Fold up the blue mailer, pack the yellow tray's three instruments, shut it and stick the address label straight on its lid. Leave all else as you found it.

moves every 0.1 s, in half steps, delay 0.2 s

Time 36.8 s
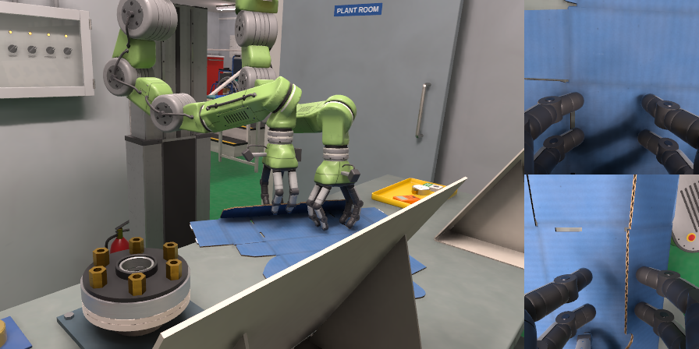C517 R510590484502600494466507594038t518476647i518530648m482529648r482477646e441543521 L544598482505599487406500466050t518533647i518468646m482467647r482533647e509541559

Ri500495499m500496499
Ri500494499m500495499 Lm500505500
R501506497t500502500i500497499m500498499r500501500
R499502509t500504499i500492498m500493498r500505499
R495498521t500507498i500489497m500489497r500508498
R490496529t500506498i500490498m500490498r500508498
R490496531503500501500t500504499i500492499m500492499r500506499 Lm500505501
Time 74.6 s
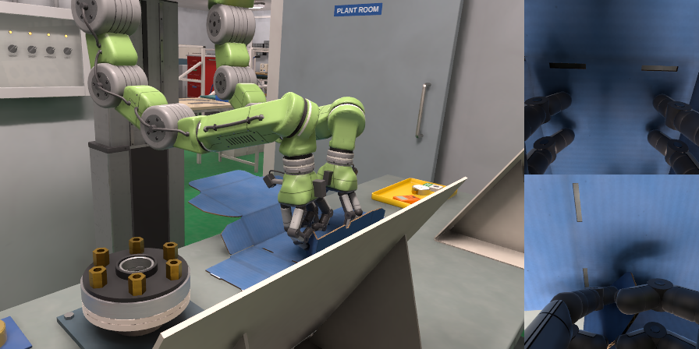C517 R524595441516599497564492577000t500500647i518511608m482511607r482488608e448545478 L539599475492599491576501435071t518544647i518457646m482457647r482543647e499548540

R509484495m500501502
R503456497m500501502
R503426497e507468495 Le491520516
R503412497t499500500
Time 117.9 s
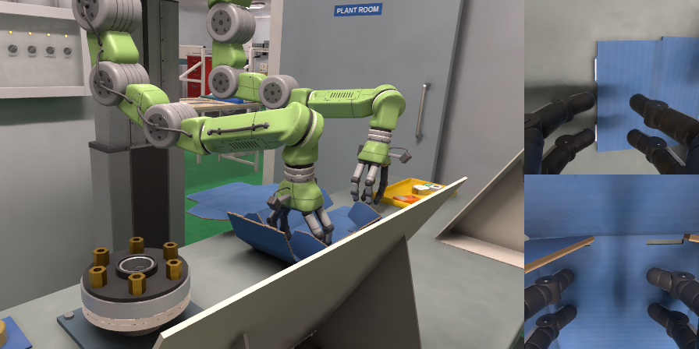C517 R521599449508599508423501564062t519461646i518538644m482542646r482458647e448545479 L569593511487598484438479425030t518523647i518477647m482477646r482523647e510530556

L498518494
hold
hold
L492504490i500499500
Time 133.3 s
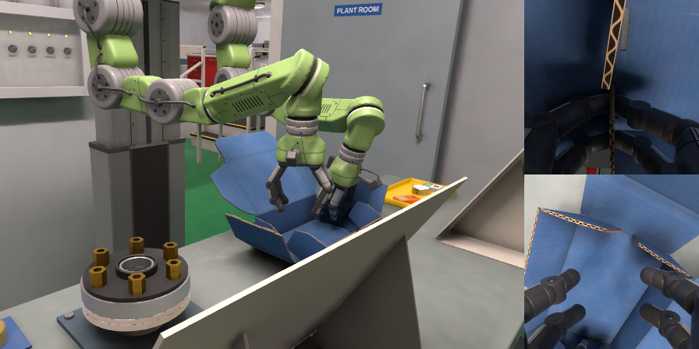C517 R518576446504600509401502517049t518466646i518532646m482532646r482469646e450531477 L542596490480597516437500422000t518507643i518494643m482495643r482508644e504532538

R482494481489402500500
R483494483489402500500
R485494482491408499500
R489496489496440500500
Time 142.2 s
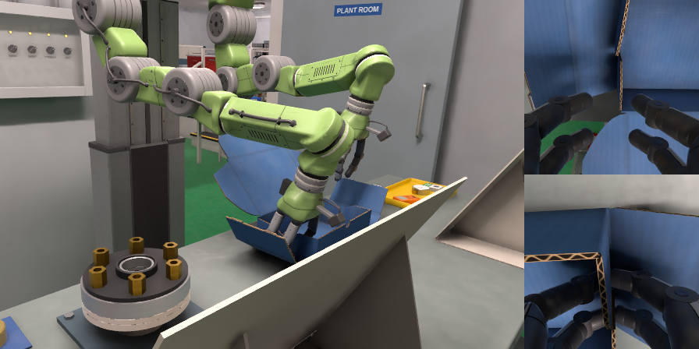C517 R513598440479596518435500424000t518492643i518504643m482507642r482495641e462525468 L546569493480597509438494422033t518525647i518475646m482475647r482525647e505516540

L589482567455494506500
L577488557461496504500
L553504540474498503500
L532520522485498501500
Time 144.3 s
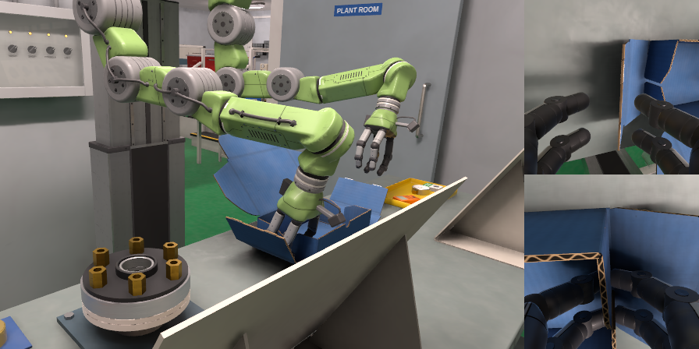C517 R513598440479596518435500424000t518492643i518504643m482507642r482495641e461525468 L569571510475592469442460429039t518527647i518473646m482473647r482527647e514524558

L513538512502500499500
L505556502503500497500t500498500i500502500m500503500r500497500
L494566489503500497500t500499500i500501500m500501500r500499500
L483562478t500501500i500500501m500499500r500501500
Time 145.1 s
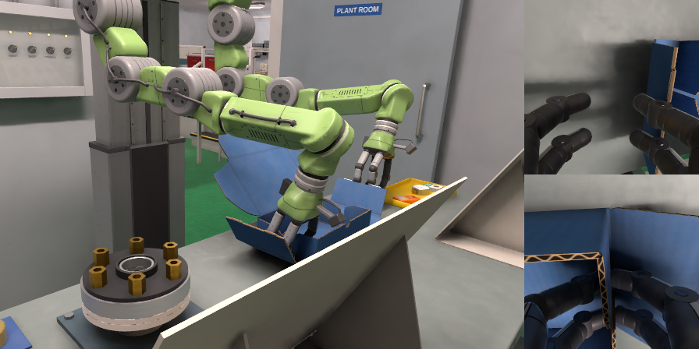C517 R513598440479596518435500424000t518492643i518504643m482507642r482495641e461525468 L569586510476592470442462428037t518526647i518473647m482474647r482525646e514531558

L454474445498500501500r500503500
L456476444497500503500
L456484446497500503500
L460496449
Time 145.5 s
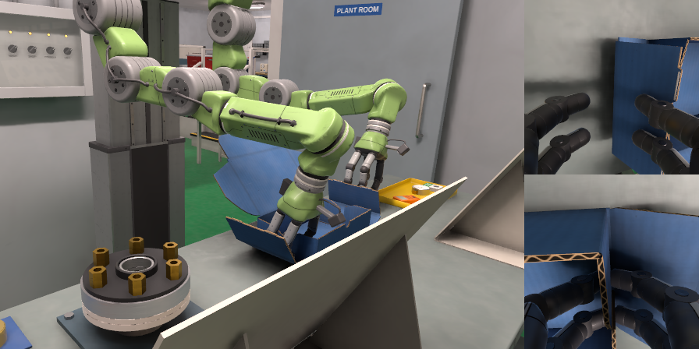C517 R513598440479596518435500424000t518492643i518504643m482507642r482495641e462525468 L561583500475592469442460429039t518528646i518473647m482472647r482528646e509532555

L463508452498500501500r500499500
L466516455t500499500i500503500m500503500r500498500
L470516460502500499500t500495499i500508498m500508498r500493499
L472514466511500494500t500491498i500514496m500514496r500488497
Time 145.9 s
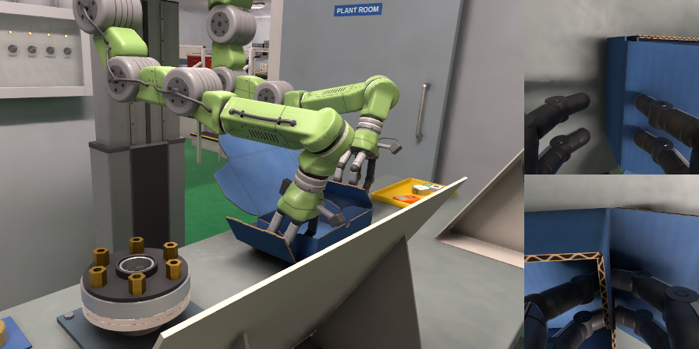C517 R513598440479596518435500424000t518492643i518504643m482507642r482495641e462525468 L553581490474591467443458430038t518527646i518473647m482472647r482528646e506534553

L476516469518500485500t500490497i500513496m500514496r500491498
L480522475530500476500t500490497i500513496m500513496r500492499
L487526483536500472500t500505502i500492503m500492503r500512506
R501502497 L501500497492500507500i500490504m500490504r500516507
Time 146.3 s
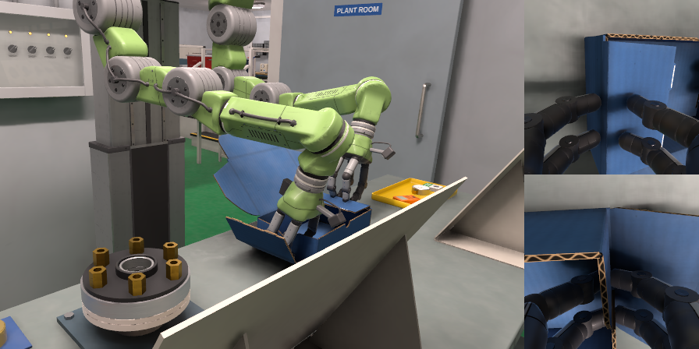C517 R513598440479596518435500424000t518492643i518504643m482507642r482495641e462525468 L548583483478594473441465427018t518518644i518484644m482484643r482513641e503535549

R500502496 Li500489504m500489504r500519508
Lm500496502r500513504
Rm500471482r500528483 Li500501500m500501500
hold
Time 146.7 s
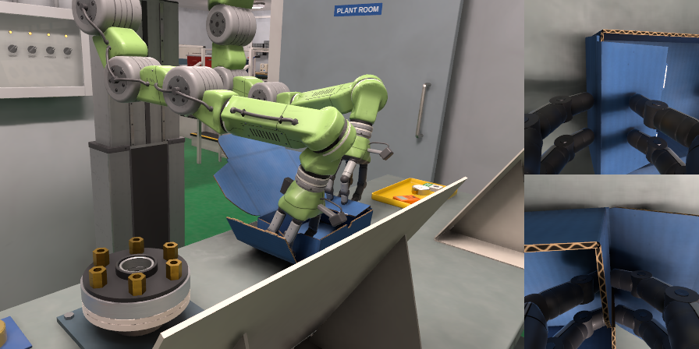C517 R513597439478596519435500424000t518492643i518504643m482507643r482495642e462524467 L548584482480595475441468426031t518523646i518475647m482475647r482526647e503534548

Lr500499500
Lr500497499
Rt500517491i500476485m500473483r500526484 L498502501501500497500t500499501i500503500m500503500r500495499
R491514505500500500500t500514493i500480489m500477487r500522488 L494520500523500481500t500499500i500503499m500503499r500493498
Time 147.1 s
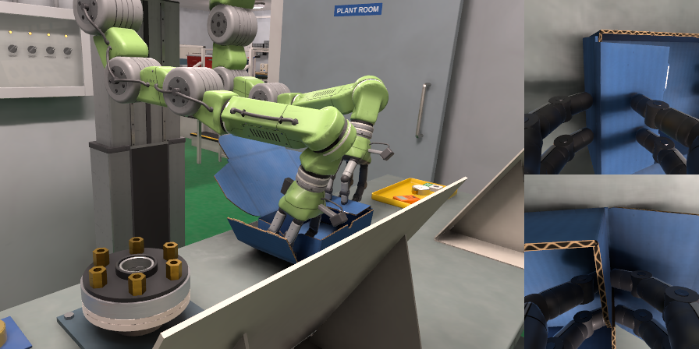C517 R514597439479596518435500424000t518492643i518504643m482507643r482495642e462524467 L547584482480594474441467427032t518523646i518476647m482476647r482532649e502535549

R488522507499500498500t500512494i500483491m500480489r500520490 L487542500549500460500t500494498i500511497m500510497r500485496
R484528508t501510495i500485492m500482491r500518491 L487542500546500464500t500489496i500517494m500516494r500480493
R481536507i500486493m500484493r500515494 L494530502523500481500t500495499i500507498m500507498r500492498
R486532507t500509496i500487494m500485494r500514494 L501520504t500497500i500504499r500498500
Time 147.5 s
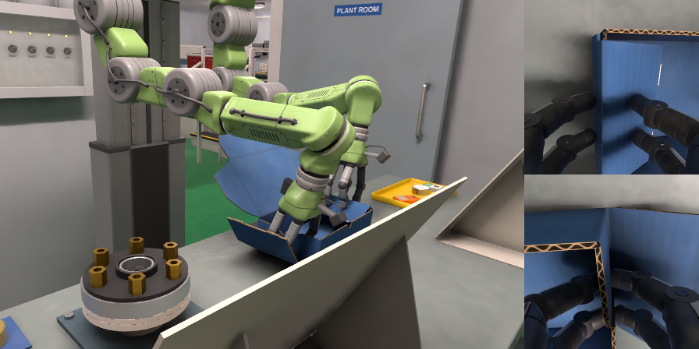C517 R514597439480596517435500424000t518491644i518504643m482507643r482495642e461525468 L547587483492599489438487423026t518522646i518480646m482480646r482524647e500534545

Rt500509496i500488494 L501518504t500498500i500504500m500504500
Rt500508497i500489495m500486495r500513495 L501514504t500495499i500507499m500507499r500496500
L501510504t500493499i500508498m500508498r500493499
Rm500487495 L501510504t500492498i500509497m500509497r500491498
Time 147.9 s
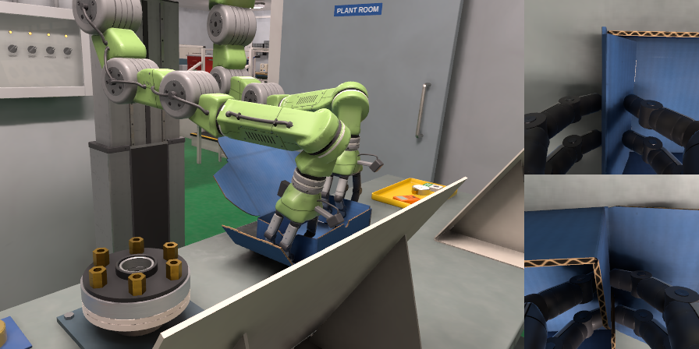C517 R513598440481597517435500424000t518491644i518504642m482508643r482494643e460526468 L547591484500600499437499422016t518517645i518485645m482485644r482518645e498535544

Ri500490496 L501510504t500491497i500509497m500509497r500490497
L502510506i500510496m500510496r500489496
Rt500507497r500512495 Lt500490496i500511495m500511496r500488496
Lt500489496i500512495m500512495r500487495
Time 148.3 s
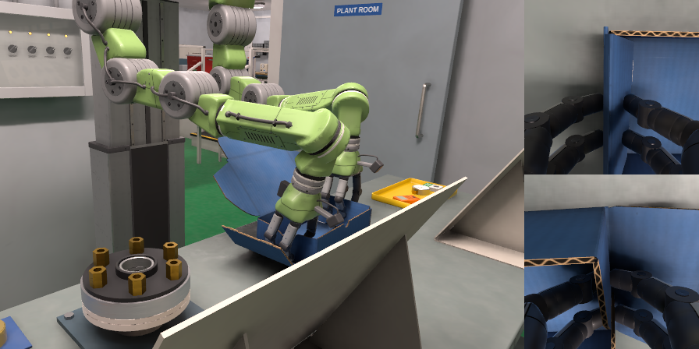C517 R513598440481597517435501424000t518491644i518504642m482508643r482494643e460526469 L547592484500600499437499422013t518516645i518487645m482488644r482517645e498535544

L501510504
L501512504
L501514504
L501518504
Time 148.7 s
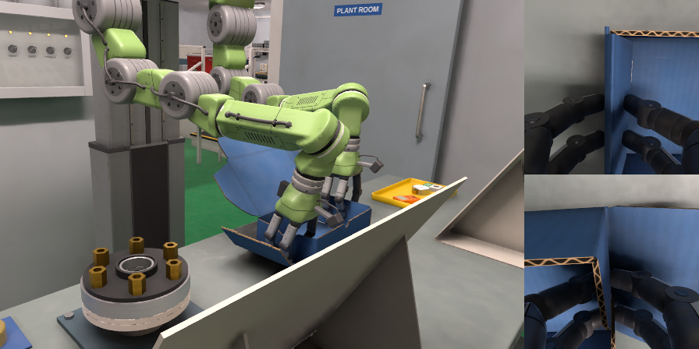C517 R513599440481597517435501424000t518491644i518504642m482508643r482494643e460526469 L547592484500600499437499422012t518516645i518488644m482489644r482517645e498535544

L501522504
L501522504
L501522504t500490496i500512495r500485494
hold
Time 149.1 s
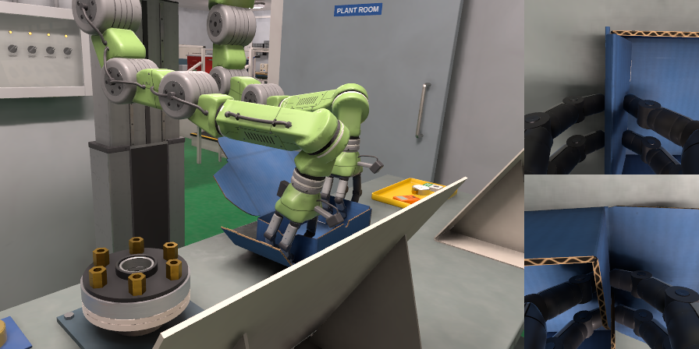C517 R513599440481597517435501424000t518491644i518504642m482508643r482494643e460526468 L547592484501600498437499422011t518516645i518489644m482489643r482516645e498535544

hold
L501512504
Rt500514494i500481490m500478489r500521489 L501504504t500484493i500521490m500521490r500476489
Rt500519490i500475484m500472483r500528483 L501498504t500480491i500525487m500525487r500472486
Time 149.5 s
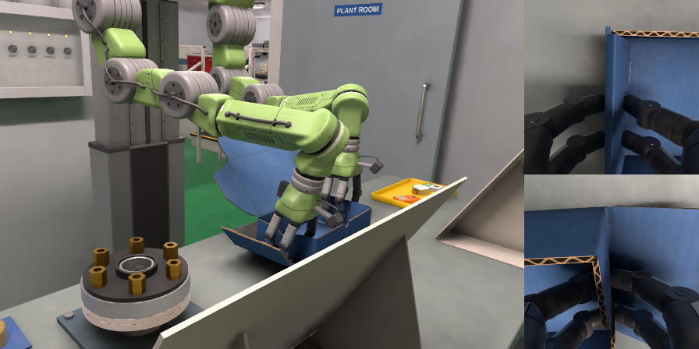C517 R513599440481597517435501424000t518491644i518504642m482508643r482494643e460526468 L547592484501600498437499422010t518515645i518489643m482489643r482516644e498536544

Ri500474484m500471483 L501492504t500480490i500526486m500526486r500471485
Rr500528482 Lt500479489i500526485m500526485r500470483
Lt500478489i500527485m500526485r500468483
hold
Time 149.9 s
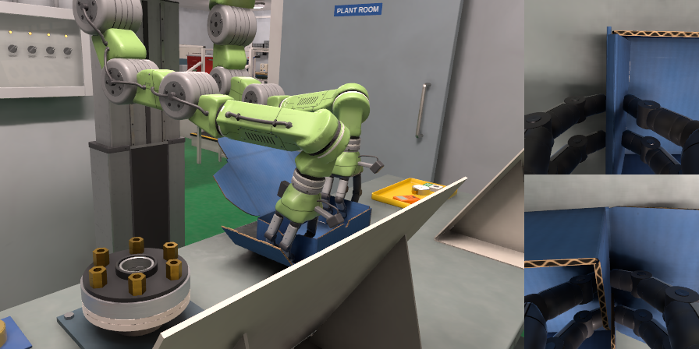C517 R513599440481597517435501424000t518491643i518504642m482507643r482495643e459527469 L547592484500600499437499422009t518515645i518490643m482491643r482516645e498535544

hold
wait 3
L503498503492500507500
L504498505482500515500
L505500507477500519500
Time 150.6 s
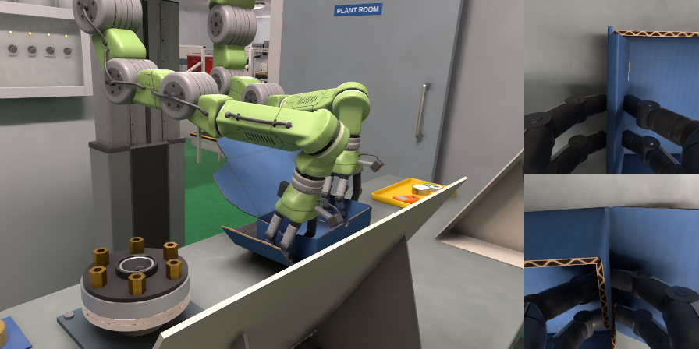C517 R513599440481597517435501424000t518491643i518504642m482507643r482495643e459527469 L547591484500600499437499422009t518515645i518491643m482491643r482515645e498535544

L505498507475500520500i500526485r500468481
L504498505477500519500
L503498503480500516500t500476488i500523487m500523487r500466480
L503498501487500511500
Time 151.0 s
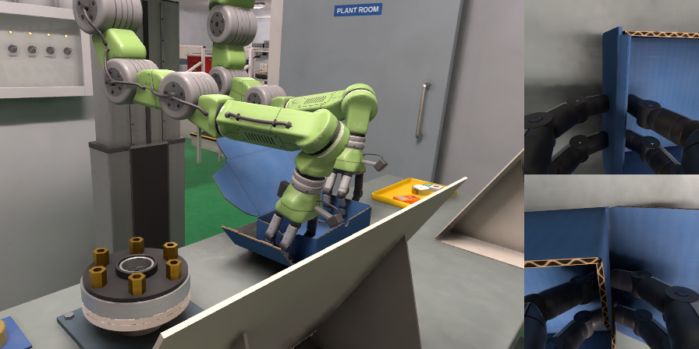C517 R513599440481597517435501424000t518492643i518504642m482507643r482495643e459527469 L547591485489598485438481424008t518516645i518492642m482492642r482516646e500537548

hold
L500496500
Lt500475486i500522488m500522488r500465478
hold
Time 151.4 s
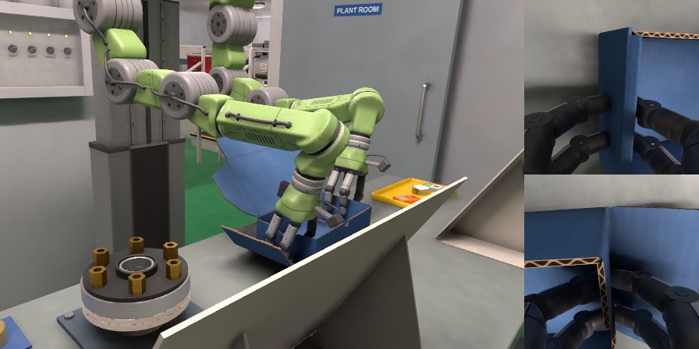C517 R513599440481597517435501424000t518492643i518504642m482507643r482495643e459527469 L548591485481595476440470426008t518517646i518493642m482493642r482517646e501538550

hold
L500496500500500500500i500521489m500521489
L499496498501500497500
L497494499503502497500i500520490m500520490
L497494499505502496500t500478489i500517492m500517492r500469482
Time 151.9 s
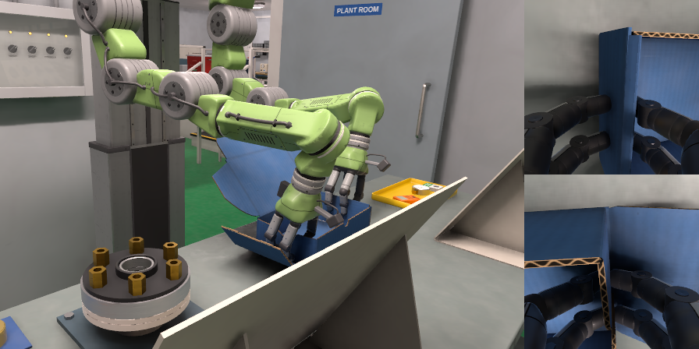C517 R513599440481597517435501424000t518492643i518504642m482507643r482495643e459527469 L548591485482596477440471425008t518517646i518492642m482492642r482517646e501538550

L499496498505500496500t500482491i500513495m500513495r500473485
L499496498505500496500t500487494i500509497m500508497r500480490
L497496499505500496500t500496498i500503499m500503499r500493497
L497496499505500496500t500501500i500500499m500501500r500501500
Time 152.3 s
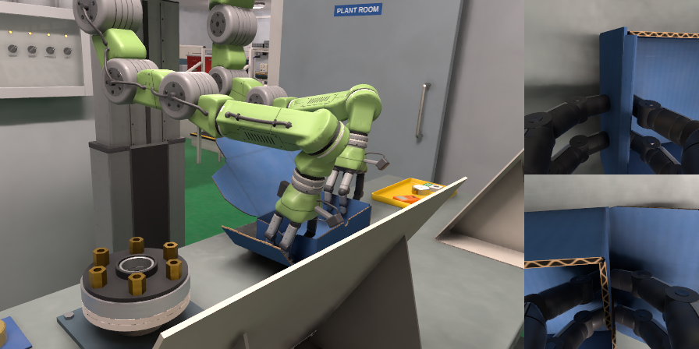C517 R513599440481597517435501424000t518492643i518504642m482507643r482495643e459527469 L548591485486597481439477424009t518516646i518492642m482492642r482517646e500537549

L497496499504500494500t500501500i500500499m500500499r500501500
L497494497502498489500m500501499
L497490497494496472500m500501499
L494486496486494456500
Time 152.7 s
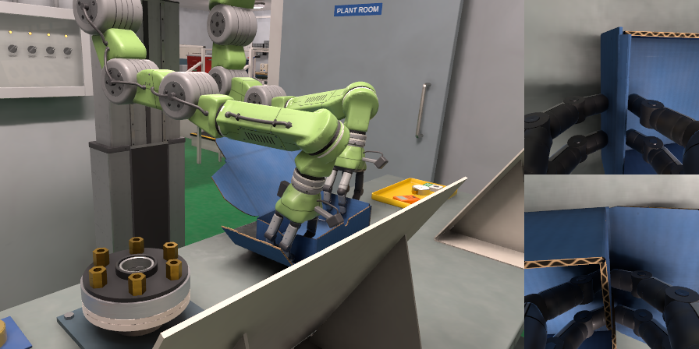C517 R513599440481597517435501424000t518492643i518504642m482507643r482495643e459527469 L547590485490598485438482424014t518519646i518490643m482490643r482520647e500537548

L493484498483492449500m500503499
L493484498483490449500i500503499r500497499
L495486498481490449500t500498500m500505498
L493490498477488451500i500503499
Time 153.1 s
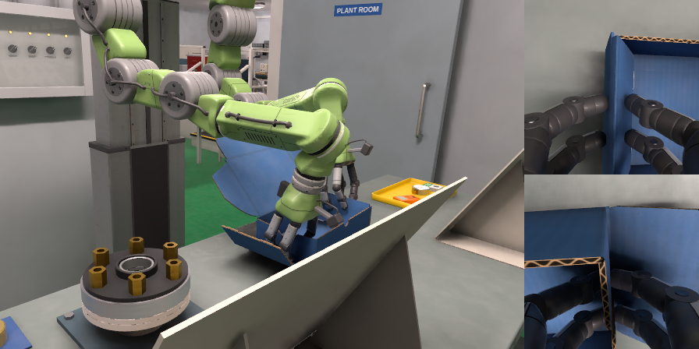C517 R513599440481597517435501424000t518492643i518504642m482507643r482495643e459527469 L547587484521595476438494422013t518518646i518489643m482488643r482520647e489543556

L492494501474486452500t500499500m500506498
L491498503472486455500t500501501i500493505m500496503r500499500
L491500503475482462500i500491505m500495503r500497500
L493500503481478473500t500499500i500495503m500495502r500500501
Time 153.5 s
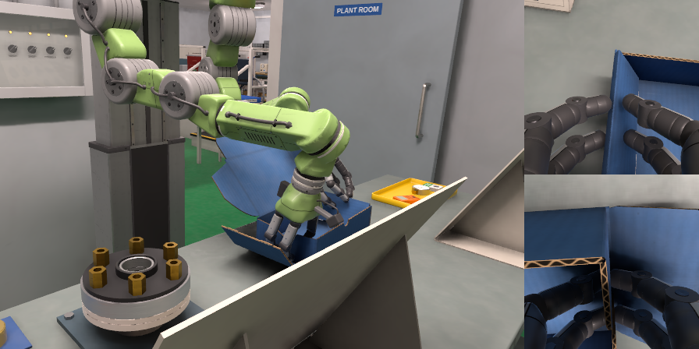C517 R513599440481597517435501424000t518492643i518504642m482507643r482495643e460527469 L547584484553577465445501416009t518516646i518492642m482488644r482519646e476550568

L499502503492472484500t500497499i500501500m500503499r500496499
L501504502497466493500t500494498i500508497m500509497r500492497
L503504501499464496500
L503504501499468496500
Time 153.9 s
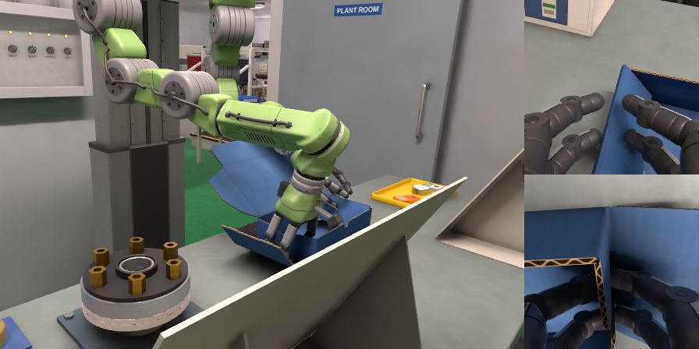C517 R513599440481597517435500424000t518492643i518504642m482507643r482495643e460527468 L547583485571563469460500408013t518515646i518486646m482484646r482519647e472554575

L501502502501480497500t500498499i500503499m500507497r500491497
Lt500498499i500503499m500508497r500490497
Lt500497499i500504499m500509497r500489497
L500502500t500497499i500504498m500510496r500488496
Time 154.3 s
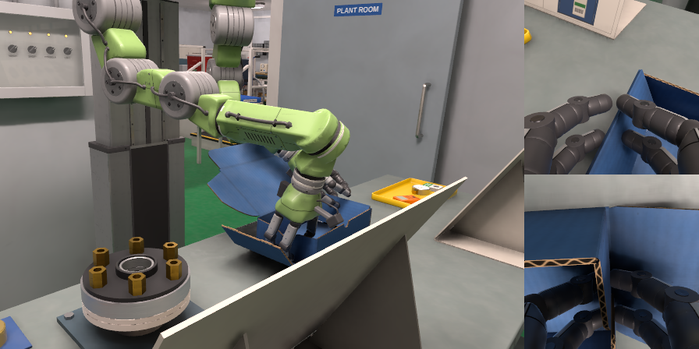C517 R513599440481597517435501424000t518492643i518504642m482507643r482495643e460527469 L547583486577561482477499403002t518511644i518493643m482487645r482517646e474554569

Lt500497499i500505498m500511496r500487495
Lt500497499i500505498m500512495r500486495
Lt500500499i500501500m500507497r500490497
Lt500505502i500493503m500499500r500499500
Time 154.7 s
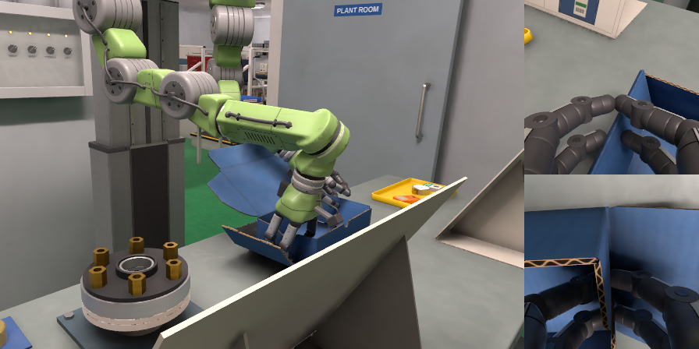C517 R513599440481597517435501424000t518492643i518504642m482507643r482495643e460527469 L547584486577561482477500403000t518509644i518496642m482489645r482516646e474554569

L500500500499502498500t500505502
L497502499504514494500t500502501i500496501m500502499r500497499
L497502499509528490500t500497499i500504498m500508497r500491497
L497504499512534487500t500494497i500509496m500512495r500487495
